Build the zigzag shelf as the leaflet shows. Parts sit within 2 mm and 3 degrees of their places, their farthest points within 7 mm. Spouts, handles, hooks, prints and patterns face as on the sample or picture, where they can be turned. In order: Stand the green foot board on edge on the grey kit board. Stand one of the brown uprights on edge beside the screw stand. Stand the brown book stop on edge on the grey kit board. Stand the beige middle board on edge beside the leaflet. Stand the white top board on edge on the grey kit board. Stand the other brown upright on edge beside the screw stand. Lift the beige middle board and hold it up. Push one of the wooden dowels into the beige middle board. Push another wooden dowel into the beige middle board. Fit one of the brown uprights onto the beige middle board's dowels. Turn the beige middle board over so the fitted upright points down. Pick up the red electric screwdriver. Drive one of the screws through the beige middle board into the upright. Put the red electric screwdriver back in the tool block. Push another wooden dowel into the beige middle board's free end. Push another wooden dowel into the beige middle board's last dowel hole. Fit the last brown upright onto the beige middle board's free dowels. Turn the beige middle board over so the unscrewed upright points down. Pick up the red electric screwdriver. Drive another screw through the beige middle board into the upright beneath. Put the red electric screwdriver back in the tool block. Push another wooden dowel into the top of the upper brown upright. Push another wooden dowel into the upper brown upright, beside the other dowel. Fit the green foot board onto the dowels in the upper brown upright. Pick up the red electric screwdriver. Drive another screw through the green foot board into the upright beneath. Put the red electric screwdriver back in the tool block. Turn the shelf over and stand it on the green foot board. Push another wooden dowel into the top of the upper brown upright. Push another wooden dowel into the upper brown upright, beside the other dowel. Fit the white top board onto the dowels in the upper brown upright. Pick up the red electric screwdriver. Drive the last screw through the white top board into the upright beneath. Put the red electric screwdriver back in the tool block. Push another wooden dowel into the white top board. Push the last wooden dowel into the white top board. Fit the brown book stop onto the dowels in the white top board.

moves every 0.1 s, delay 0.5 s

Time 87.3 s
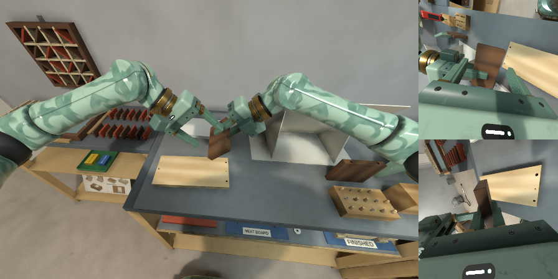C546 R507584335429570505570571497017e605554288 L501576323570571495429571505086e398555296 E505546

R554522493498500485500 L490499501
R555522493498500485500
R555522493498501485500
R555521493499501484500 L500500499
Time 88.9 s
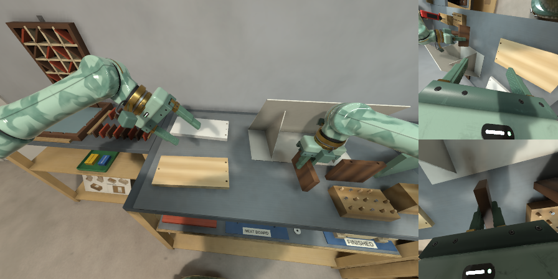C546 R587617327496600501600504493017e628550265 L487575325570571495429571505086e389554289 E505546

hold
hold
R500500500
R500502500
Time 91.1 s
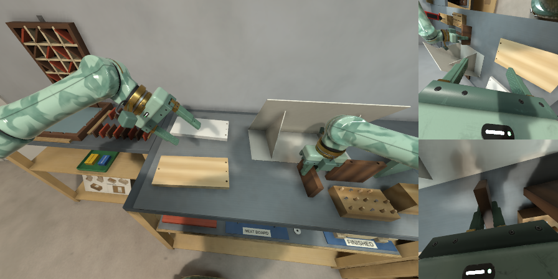C546 R591624326500600500600500493017e628553265 L487575325570571495429571505086e389554289 E505546

hold
R500494499 L495504499501501502500
R499488499 L489511498502502504500
R499479499 L481520496503503508500
R499472499 L473527495504504511500
R494466499500501500500 L467533494505505514500
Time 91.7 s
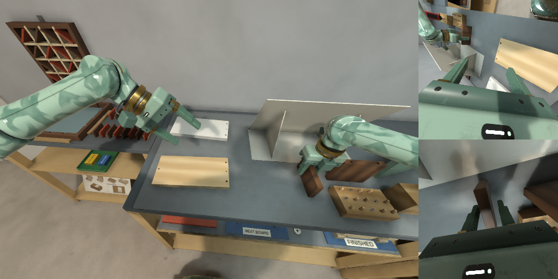C546 R591624326500600500600500493040e628553265 L487575325570571495429570505086e389554289 E505546

R487465498 L463537494506505515460
R476469497499503502500 L462538494506506516460
R465477496499505503484 L461538494505507516460
R454487496499506504500 L462538494504507516460
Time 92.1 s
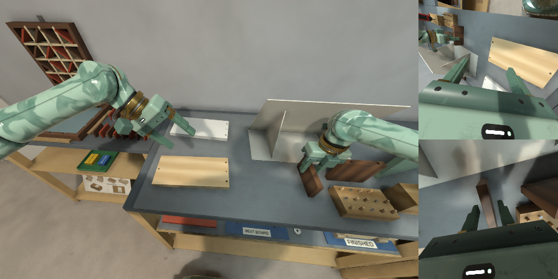C546 R591616326500600501600500493040e629549264 L479582323562578495423563511086e386554286 E505546

R447495495499507504474 L462538494504506516460
R444499495500508504500 L464534494504506515500
R443500494500508505500 L469529494503506513500
R444502494499507505500 L477522496502504510500
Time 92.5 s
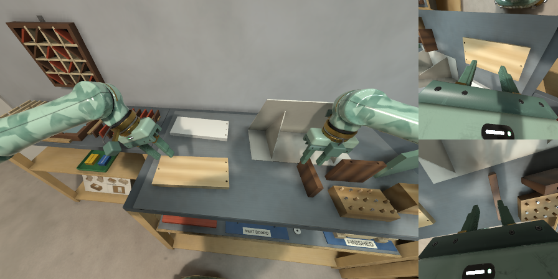C546 R581603325498600500599503488026e627544267 L463598321543590497413543523041e381556280 E505546

R445505495499507505500 L485514498502503507500
R448513496499506504500 L492506499
R452520496500506504500
R459526496500505503500
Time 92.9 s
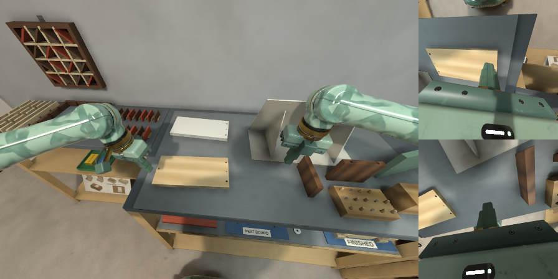C546 R558602323492600501597508477000e620544277 L449613318523597499408523533000e378557275 E505546

R466527497500504503500
R476522498 L501500500
R484514499500501501500
R493507499500501501500
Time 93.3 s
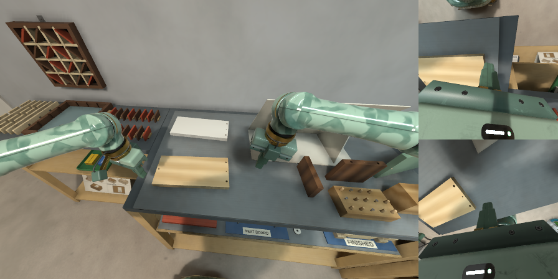C546 R535607321486599500594513468000e608547287 L444617317517598500408516536000e377558273 E505546

R498502499
hold
hold
hold
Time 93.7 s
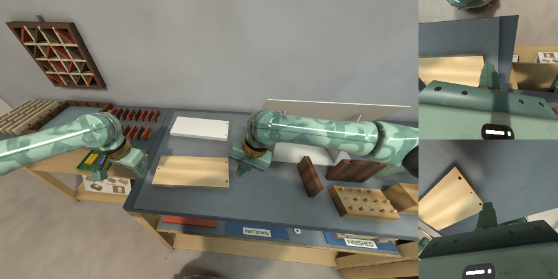C546 R523617319483599500592515464000e600553291 L445617317517598500408516536000e377558273 E505546

hold
hold
R499507499 L500507499
R498516498 L501516499
R497522498 L502523500
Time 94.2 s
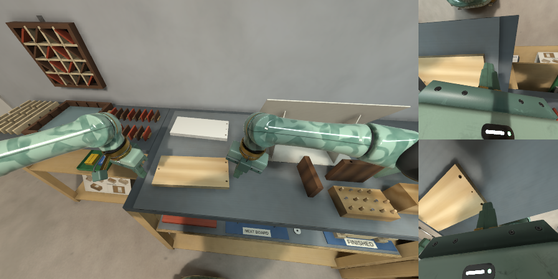C546 R523617319483598500592516464000e600553291 L445617317517598500408516536000e377558273 E505546

R497523498501500500500 L502524500
R498519498 L502520500500500501500
R498513499 L502513499
R496506500 L504506500
R494502500 L506502500
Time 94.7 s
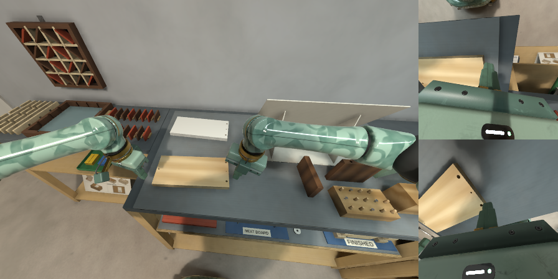C546 R523622319483598500592516464000e599557291 L445621317517598499408517536000e378561274 E505546

R494500500 L505500500
R495499500 L505499499
hold
hold
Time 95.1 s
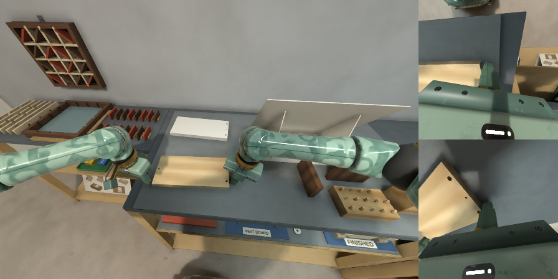C546 R521629318483598501592516464000e598561291 L446629317517599499408516536000e380564274 E505546

hold
R496496500 L503496500
R496492501 L503492501
R497486502 L504486502
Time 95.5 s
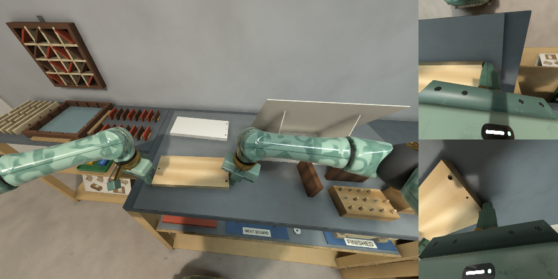C546 R520629319484599501592516464000e596561292 L447629317516599500408515535000e380564275 E505546

R497481503 L504481503
R497476506 L504476506
R497473509 L504474508
R497473511 L504473511
